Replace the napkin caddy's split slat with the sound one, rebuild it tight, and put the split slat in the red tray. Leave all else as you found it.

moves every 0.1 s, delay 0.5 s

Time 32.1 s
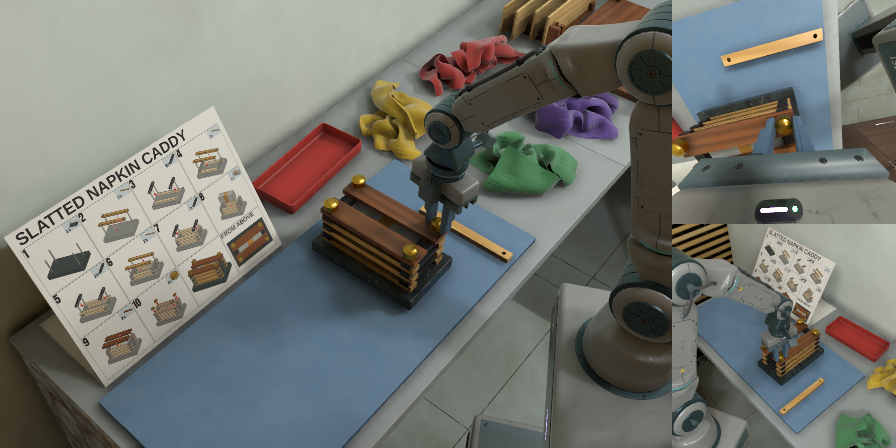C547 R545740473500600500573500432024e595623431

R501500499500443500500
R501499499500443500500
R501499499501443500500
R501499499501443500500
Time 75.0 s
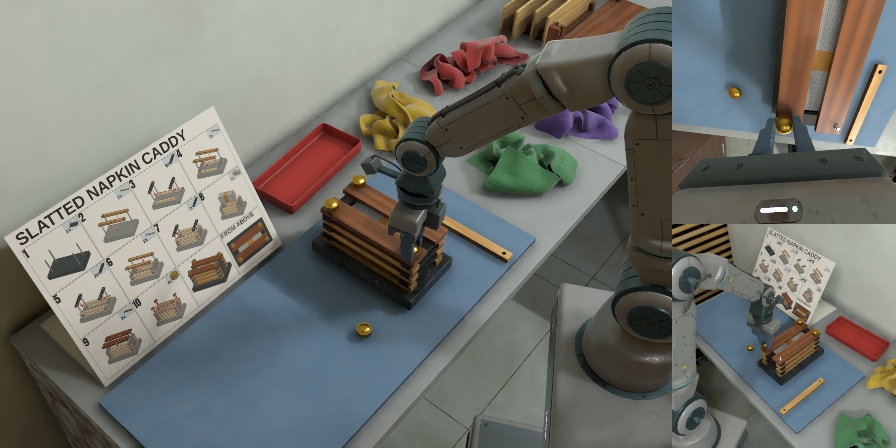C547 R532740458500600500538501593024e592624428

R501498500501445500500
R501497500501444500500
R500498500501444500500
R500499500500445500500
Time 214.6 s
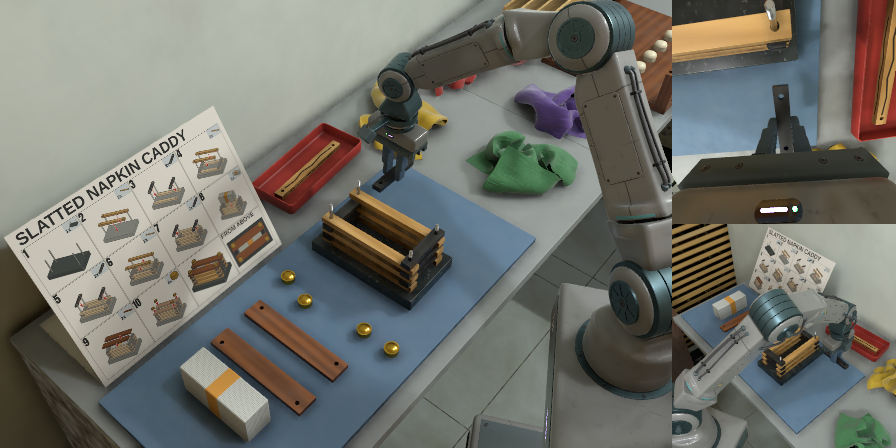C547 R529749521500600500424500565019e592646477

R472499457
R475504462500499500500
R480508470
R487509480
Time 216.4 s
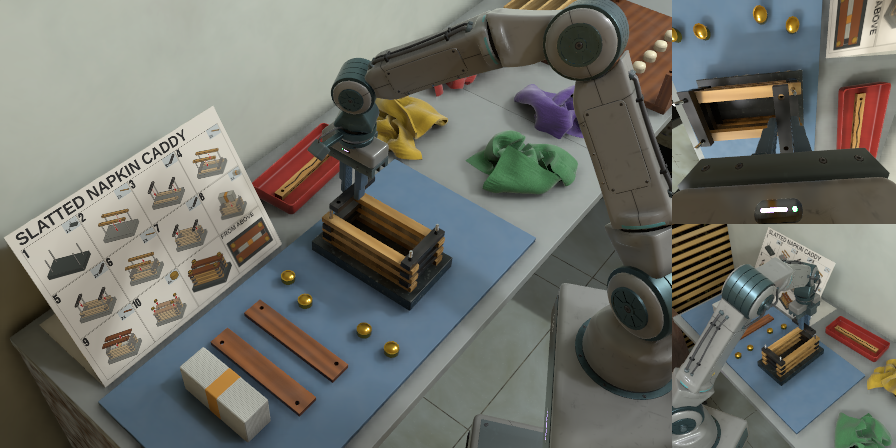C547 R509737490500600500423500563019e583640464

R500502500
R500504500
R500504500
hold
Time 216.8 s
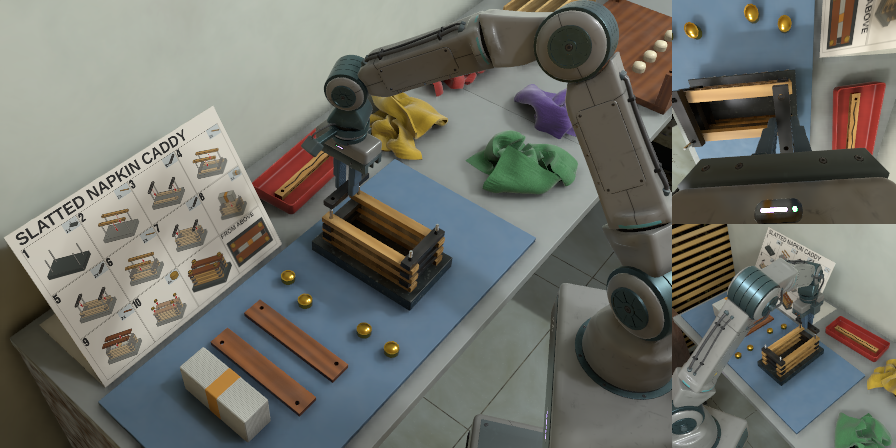C547 R505738494500600500423500563019e580643467

R500501500
hold
hold
R500508500
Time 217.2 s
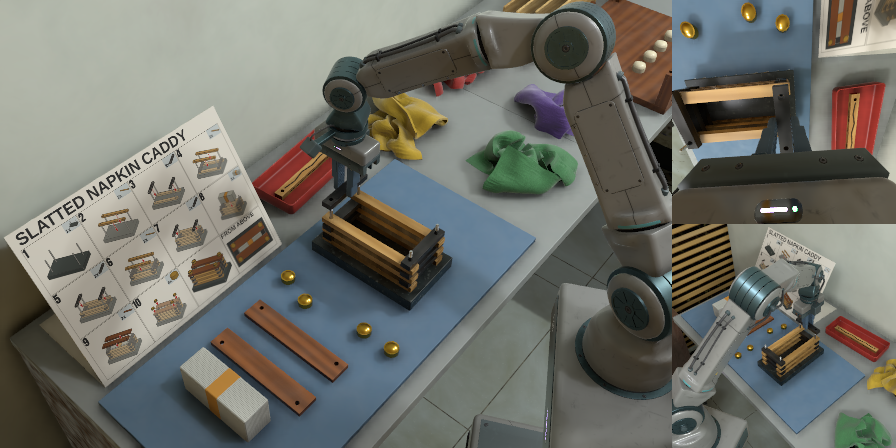C547 R505739494500600500423500563019e580643467

R500517500
R500520500
R500515500
R501508500
hold
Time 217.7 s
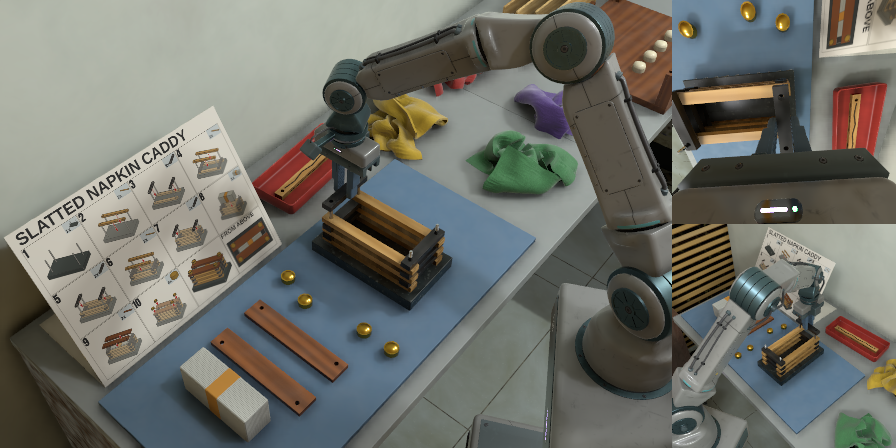C547 R505739494500600500422500563019e580643467

hold
hold
R500501500499500500540
R500501500500500500540
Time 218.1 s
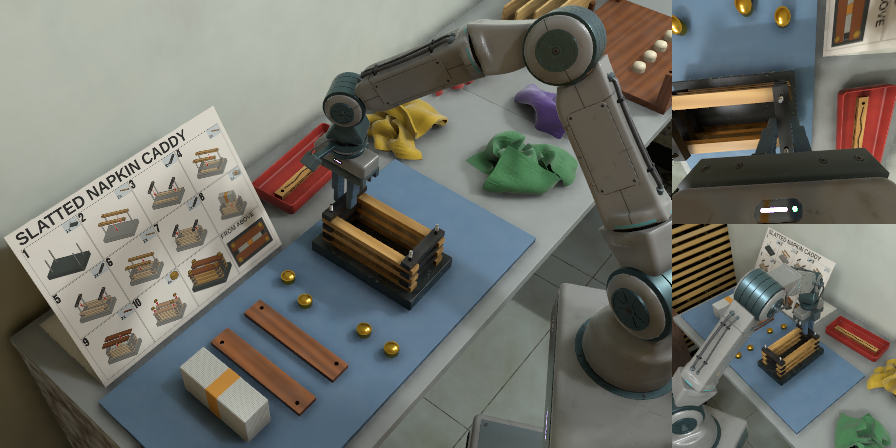C547 R505747493500600500422500563019e578646469

R500500500500500500540
R500499499500500500511
R500497500
R500487500
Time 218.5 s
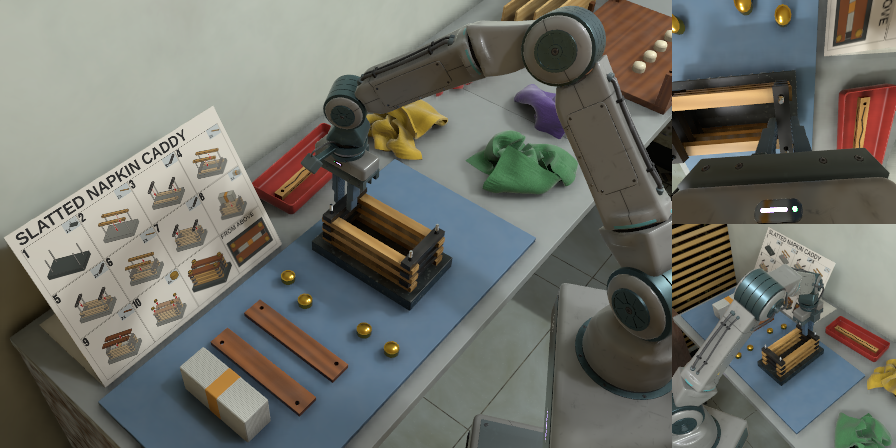C547 R505747493500600500422500563019e578646469

R499473499
R498460496500502500500
R494456489500507500500
R486469473500514499500
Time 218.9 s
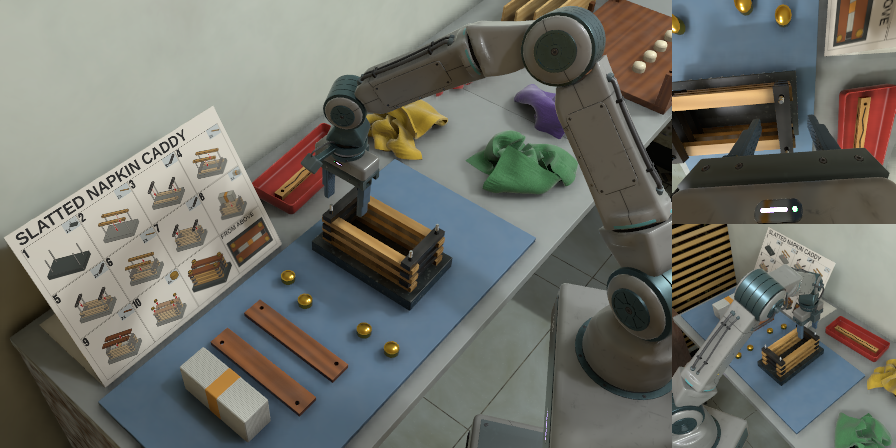C547 R505747493500600500423500563066e578646469

R478486457499520499500e487495481
R473497450499523499500e482499481
R473500449500524500500e480500480
R473501448500525500500
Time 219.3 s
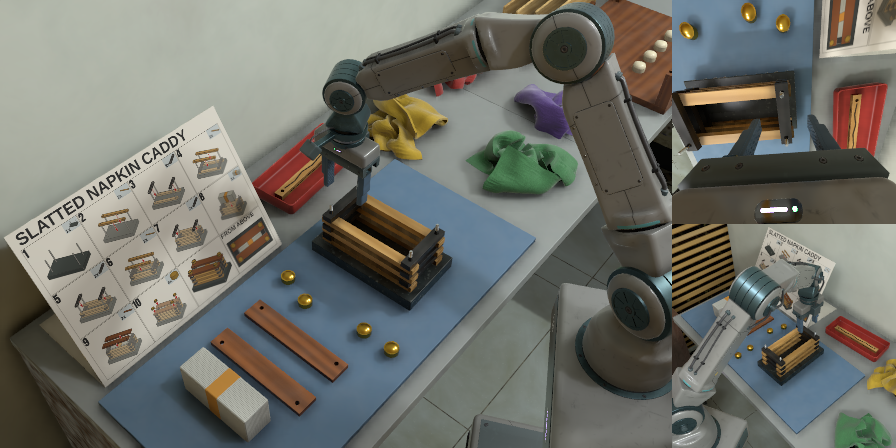C547 R505737493500600500423500564066e580642466

R473501448500525500500
R473502449499524500500
R474503449499524500500
R474504449499524500500
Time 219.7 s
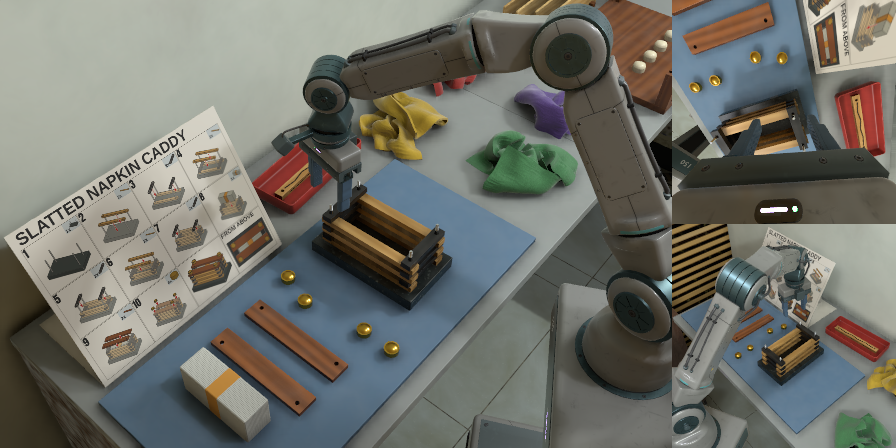C547 R495728475500600500446500584066e574639455

R473504449500524500500
R473506450500524500500
R474508449500524500500
R474510450499524500500
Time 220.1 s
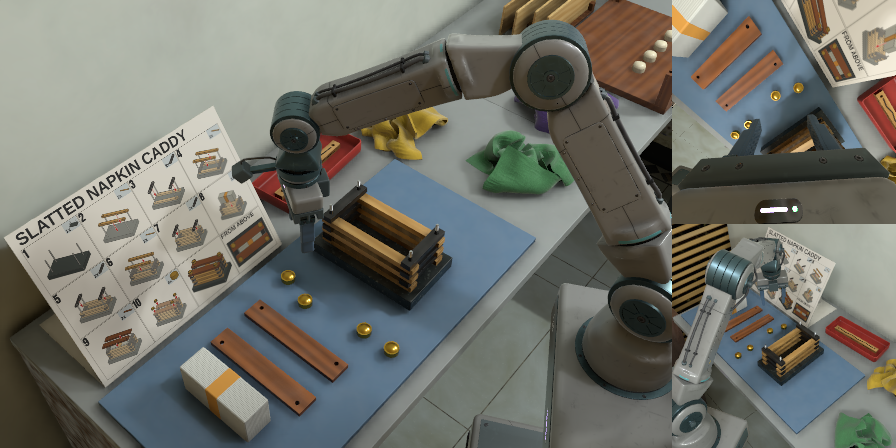C547 R484729453500600500480500598066e564641446

R474512450499524500500
R475517452500524500500e474523475
R477521455500523500500
R482526466500521500500
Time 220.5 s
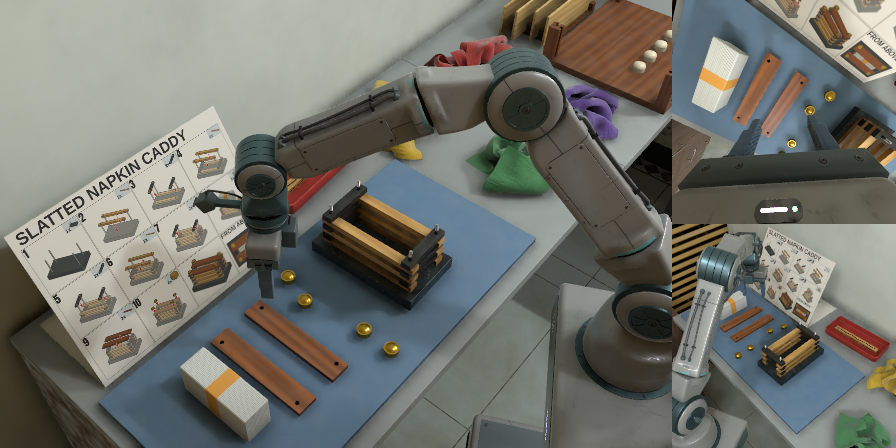C547 R472731432500600500515500599066e554646434

R488528478500517500500
R495523490500510501500
R498514497499504501500
R500506501
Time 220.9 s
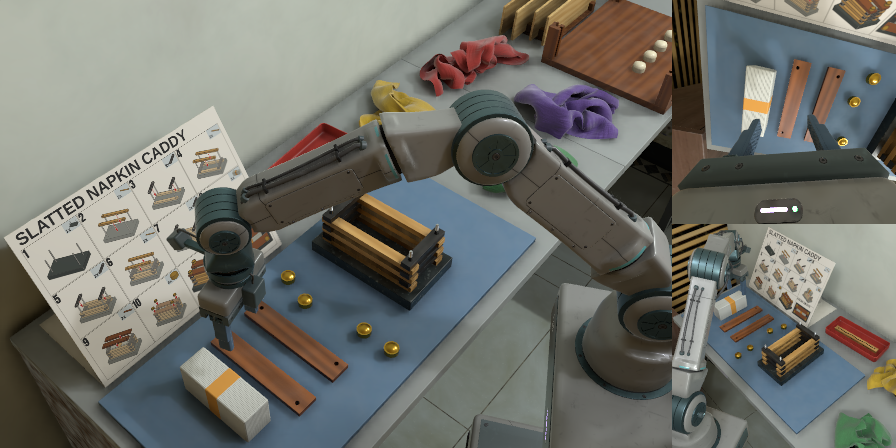C547 R461737411500600500548500588066e542655423

hold
hold
hold
hold
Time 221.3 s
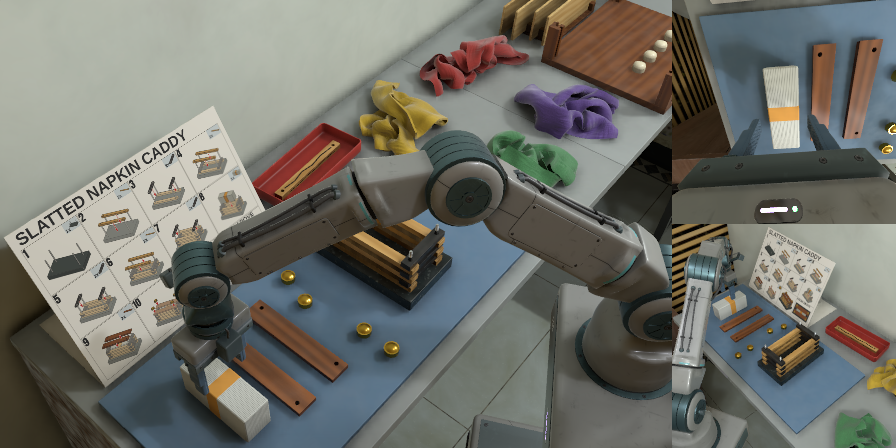C547 R456747403500600500565499576066e538661419

R500506500
R500512500
R500514500
R500511500
hold
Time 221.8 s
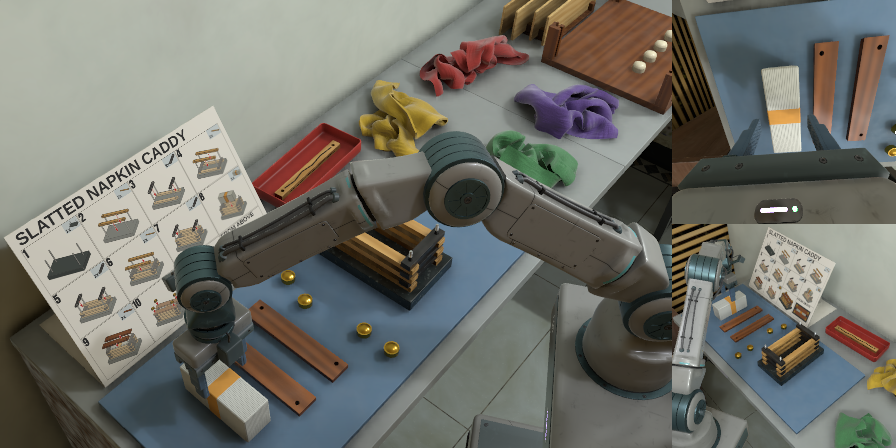C547 R456748403500600500565500576066e538661419

hold
hold
R500500500500500500495
hold
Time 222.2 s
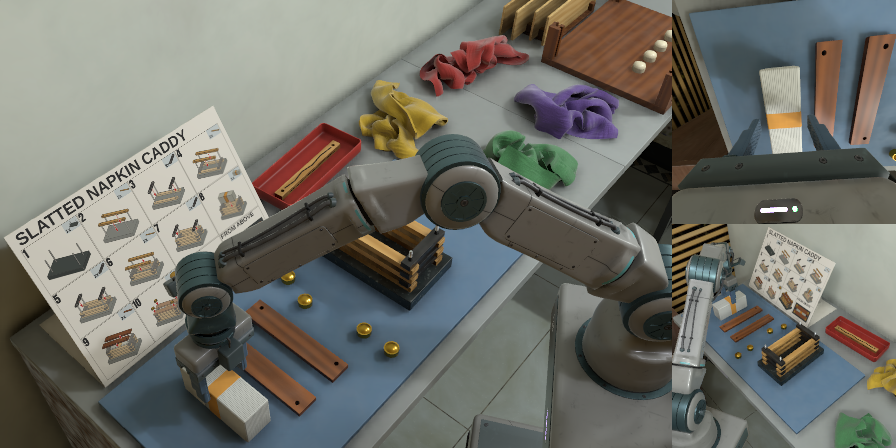C547 R456752403500600500565500576066e537663419

R500500500500500500495
hold
R501500500500500500495
hold
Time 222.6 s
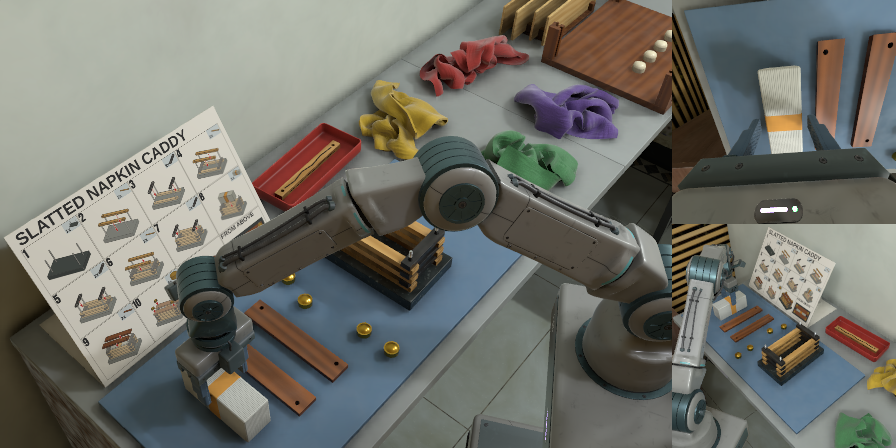C547 R456754403500600500565500576065e536663419

R500500500500500500495
hold
R500500500500500500495
hold
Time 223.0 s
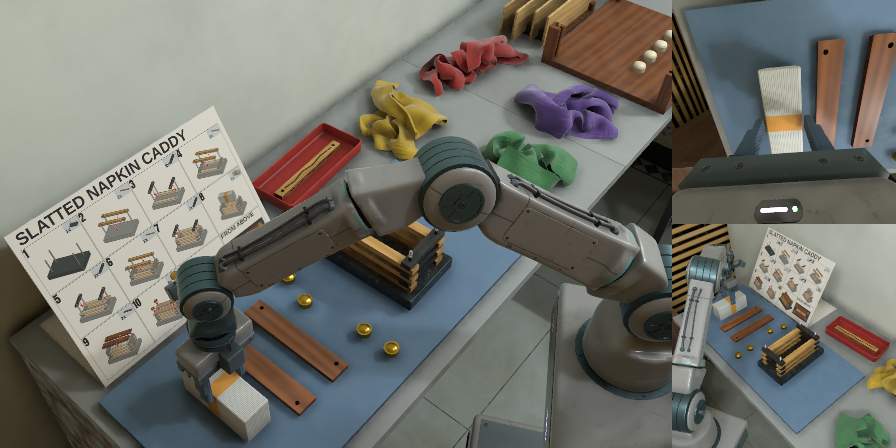C547 R456754403500600500565500576052e536663419

R500500500500500500495
hold
R500500500500500500495
hold
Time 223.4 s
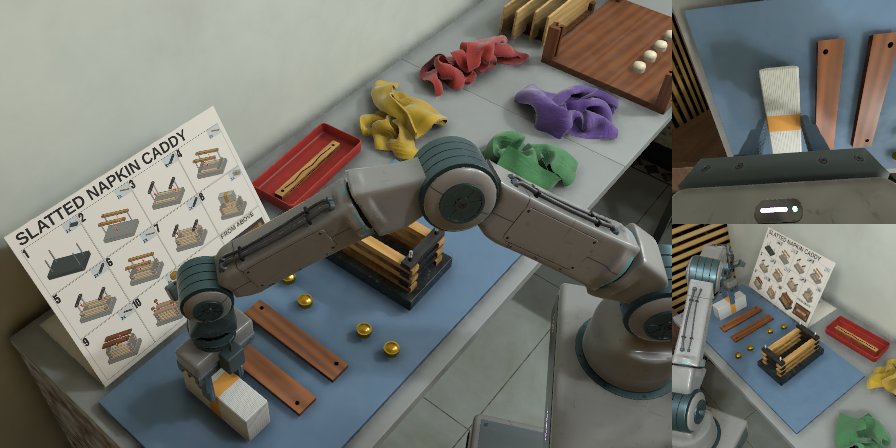C547 R456754403500600500565500576047e536663419

R500498500500500500495
R500488501
R501476502500500500495
R505463506
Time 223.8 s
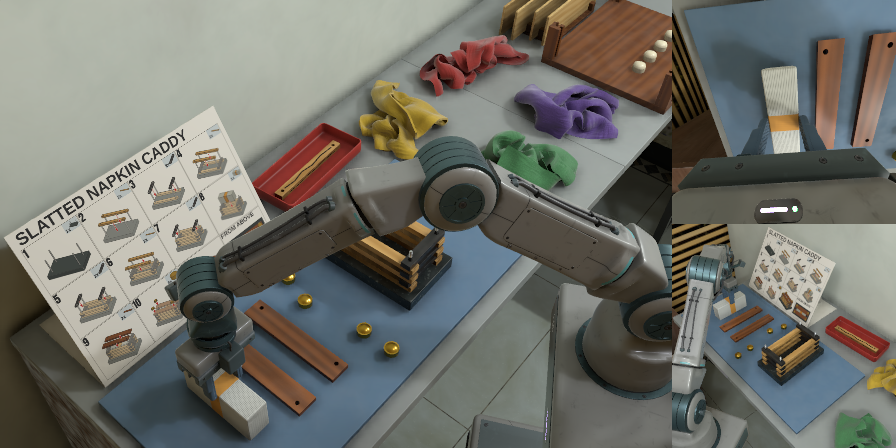C547 R457754403500600500565500576042e536663419

R510456512500500500505
R518457521
R525463529500499500500
R529470535
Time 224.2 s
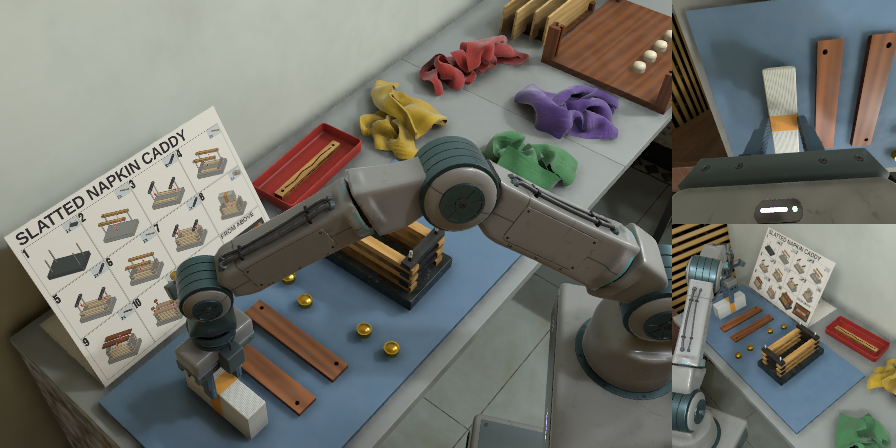C547 R456751403500600500565500576040e538661419

R531476538
R533482540
R534485541
R535488542501499500500
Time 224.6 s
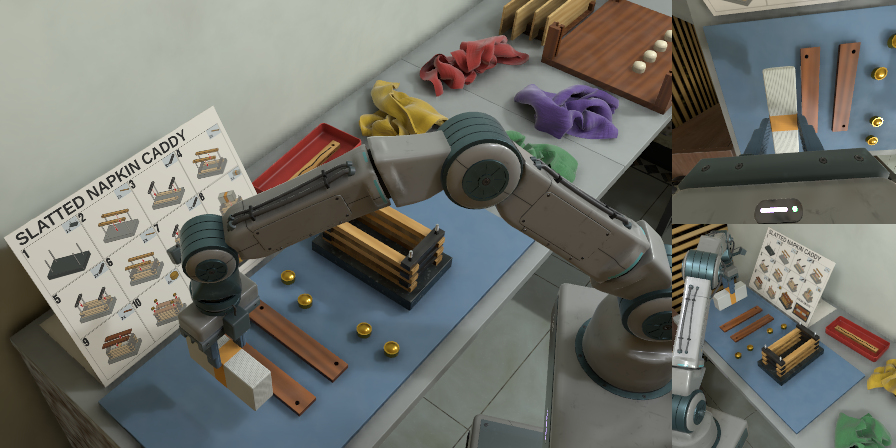C547 R462734409500600500565500576039e547650423

R535490542
R535492541
R535494542
R535495543
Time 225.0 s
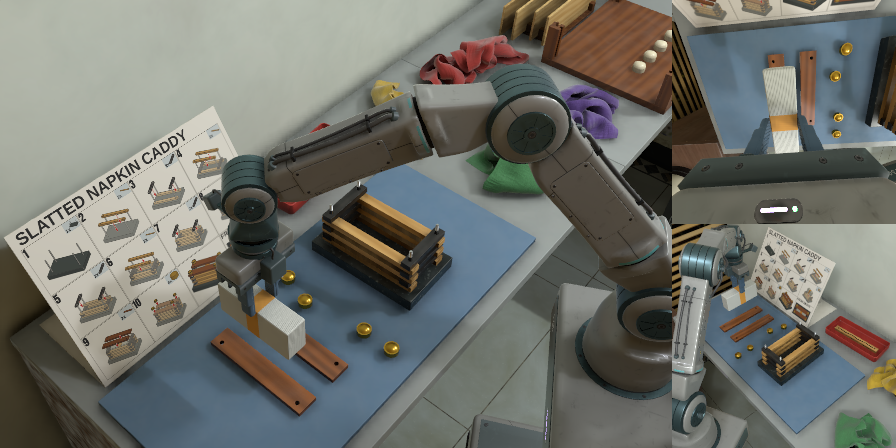C547 R474725423500600499565501576039e558641428

R536496542500499499500
R536497542
R535499543e522493508
R535499543e521494508
